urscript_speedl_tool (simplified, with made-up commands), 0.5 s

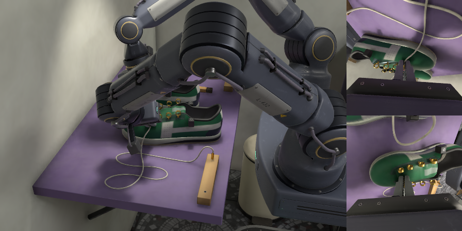R -58 563 907, 25 95 -21, 95 -28 -13, 3. L -61 572 867, 29 67 68, -95 28 13, 5. Base. Camera 645, 0 54 84, 100 0 0

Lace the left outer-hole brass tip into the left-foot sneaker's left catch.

right: speedl(in_tool([0.000, 0.000, 0.000, 0.00, 0.00, 0.00]), a=5)
right: rq_move(255)
left: speedl(in_tool([-0.001, 0.000, 0.000, 0.00, 0.00, 0.00]), a=5)
left: rq_move(209)
set_base([0.000, 0.000, 0.000])
